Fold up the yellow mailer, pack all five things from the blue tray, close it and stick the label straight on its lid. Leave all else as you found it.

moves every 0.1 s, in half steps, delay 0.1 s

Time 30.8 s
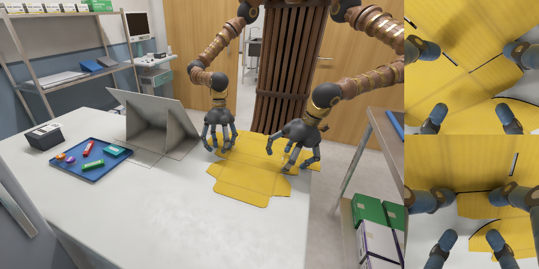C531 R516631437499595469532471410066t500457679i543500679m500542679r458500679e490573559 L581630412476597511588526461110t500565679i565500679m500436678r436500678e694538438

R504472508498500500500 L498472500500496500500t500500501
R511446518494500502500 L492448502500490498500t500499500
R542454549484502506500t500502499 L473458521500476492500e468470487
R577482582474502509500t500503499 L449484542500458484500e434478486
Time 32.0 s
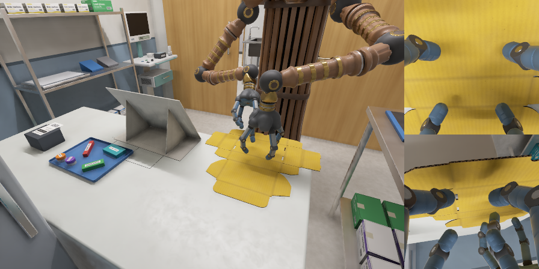C531 R554623475484572432538441429065t500457679i543500679m500542679r457500679e498590600 L558628429499600500596501529109t500565679i565500679m500436678r436500678e660533436

R539562531488500504500e500500508 L500542502500498500500
R516562508e508506506 L502534500
R495544482e504504496 L504530502m500499501r499499501
R479522457e502504484 Li500499501m500498501
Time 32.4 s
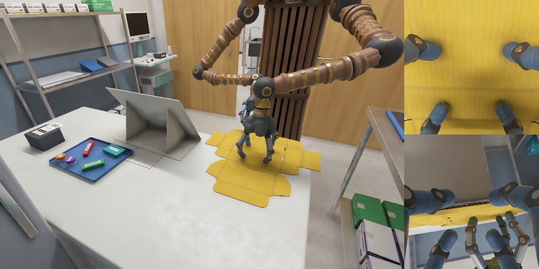C531 R563632483481564425540435435065t500457679i543500679m500542679r457500679e496588601 L556634431500600500594500534109t500565679i565501678m500437678r436501678e656536438

R475492455498496492500e486490494
R481466473490490484500 Li500499502r499499502
R482448489483486477500 Lm500497502
R482436495481484471500e450446562 Lr499498502
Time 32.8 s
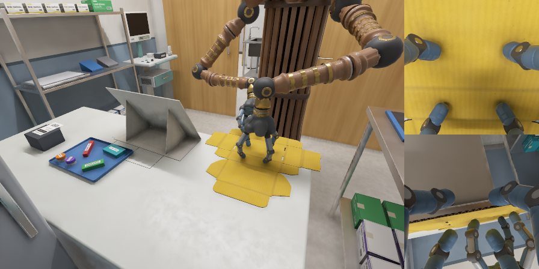C531 R559633475487562423538431438065t500457679i544499679m500542679r457500679e494586601 L556634431500600500594500534109t500565678i565501678m500437678r436501678e656536438

R478432489479484473500i495504499e468458565 Lt500499501
R477432477475488481500i493505498e486476554 Li501498502m501496502
R473446463472494489500i491506497e503496538 Lr498497502
R468466449470498495500i492506497 Li501498502
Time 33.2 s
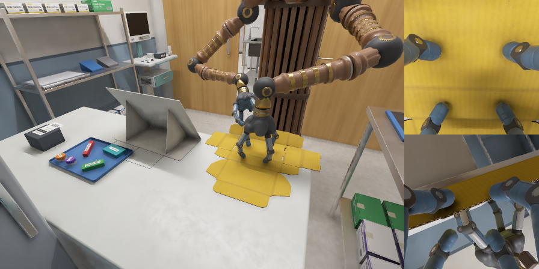C531 R555620472505551414531417453067t500455679i547497680m500542679r457500679e487578613 L556634431500600500594500534109t500565679i564501678m500437679r436501678e657537438

R468486445472500497500t500506499i499501500 Lm501496501
R470504447478500499500t500507499i502499501 Lm502496501
R485504472t500504499
R506488510502500502500 Lm502496501
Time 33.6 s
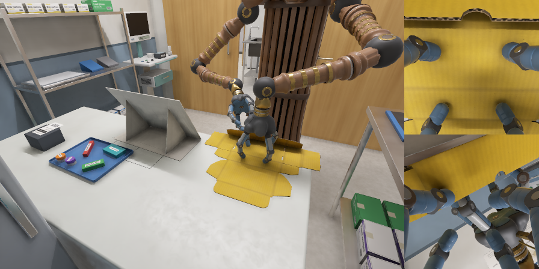C531 R549616461507535406528409469064t500459679i541501679m500542679r457500679e493583616 L556634430499600500594501534108t500564679i564499679m499436679r436500679e656537438

R519470537514500502500 Li502499502m502495501
R525464547524500503500t500498501 Lt500501500m503495501r498497502
R525464545530500503500t500498501 Li503500502
R523466537532500503500t500498501
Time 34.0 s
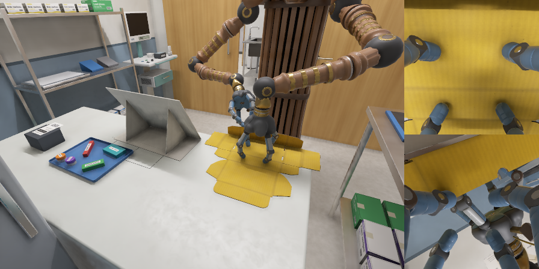C531 R551613466507540409528411463063t500460678i542500679m500542679r457500679e486577614 L556634430499600500594501534108t500564679i564499679m499436679r436500679e656537438

R517476525524498503500
R508488512512498502500 Lr497497502
Rt500499500
hold
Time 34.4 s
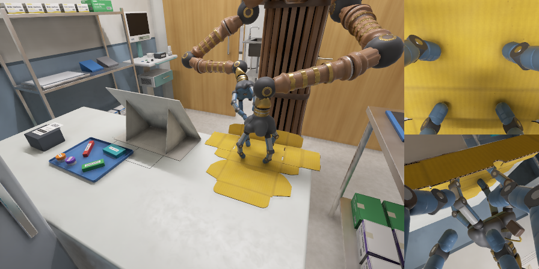C531 R555607473506557418530421447065t500458679i542500679m500542679r457500679e478568606 L555634430499600500594501534109t500565679i564500679m500436679r436501679e657537438

Lm502495500
hold
Lt500501499i503500501r496496501
Li504500501
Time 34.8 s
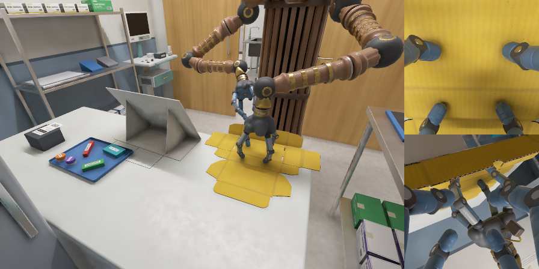C531 R555607473506557418530421447065t500457679i542500679m500542679r457500679e478568605 L555634430499600500594501534112t500565679i564500679m501433679r436501679e657537438

R500500498
Li504500502m500498501r496496502
Lm500499500
hold
R502500498502500500500 L504524504t500502500i507500502m500497500r493496502
R500500492510500502500 L506502504t500502501m499497501
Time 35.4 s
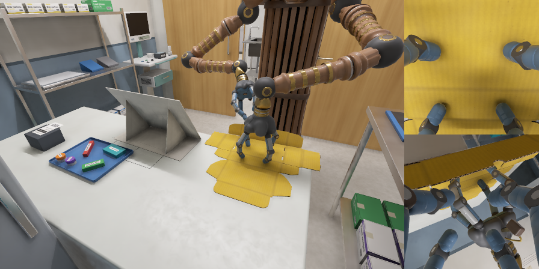C531 R555607473506557418530421447065t500457679i542500679m500542679r457500679e478568605 L555634430499600500594501534113t500565678i564500678m501433679r435501678e657537438

R498498484520500501500 L510478500502502500500i509500502r492496502
R499496480526500501500 L524454487504502508500m499500500
R501494482528500503500 L543440477506502516500i499500499m500502499r501502499e580482486
R501492482528500503500 L563440466511500524500i496500499r504503499e608490489
